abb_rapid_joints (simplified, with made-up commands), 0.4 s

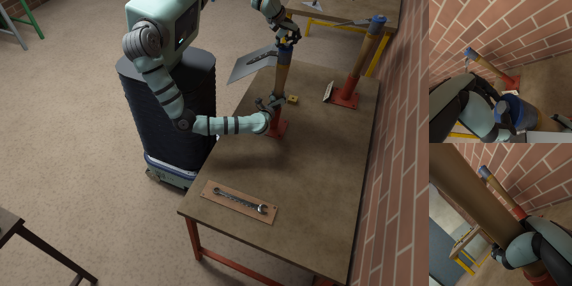R joints 36 15 -24 71 132 -64 16, 496 34 845, -47 88 0, 88 47 0, 0, tips 13 39 102, 18 47 103, 4 38 103. L joints 136 30 -102 87 134 -110 156, 513 1 1079, -1 0 -100, -73 -68 1, 13, tips 14 -22 90, 14 -58 92, 5 -36 62. Torso joints 207. Base. Camera 674 -906 1657, -28 56 -78, 91 42 -3
T_ROB_R: MoveAbsJ [36.1,15.1,-23.6,71.4,131.5,-63.6,16.1], v10, fine, tool0;
T_ROB_R: g_MoveTo 0.0;
T_ROB_R: Set_thumb [13.3,38.7,101.6];
T_ROB_R: Set_index [17.7,47.4,102.5];
T_ROB_R: Set_middle [4.1,37.8,102.7];
T_ROB_L: MoveAbsJ [135.9,30.0,-102.1,87.3,133.7,-110.4,155.8], v10, fine, tool0;
T_ROB_L: g_MoveTo 12.9;
T_ROB_L: Set_thumb [13.7,-21.6,90.1];
T_ROB_L: Set_index [14.1,-57.8,91.9];
T_ROB_L: Set_middle [5.2,-36.4,62.1];
Set_torso [206.6];
Set_base [0.0,0.0,0.0];

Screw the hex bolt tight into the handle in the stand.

T_ROB_R: MoveAbsJ [36.1,15.1,-23.6,71.5,131.4,-63.5,16.1], v10, fine, tool0;
T_ROB_R: Set_thumb [12.1,47.5,97.9];
T_ROB_R: Set_index [17.8,43.2,101.6];
T_ROB_R: Set_middle [3.6,35.1,101.4];
T_ROB_L: MoveAbsJ [140.1,22.7,-110.1,77.3,148.9,-115.7,167.7], v100, fine, tool0;
T_ROB_L: Set_thumb [13.8,-21.9,90.1];
T_ROB_L: Set_index [14.1,-57.0,92.0];
T_ROB_L: Set_middle [5.2,-36.6,61.9];
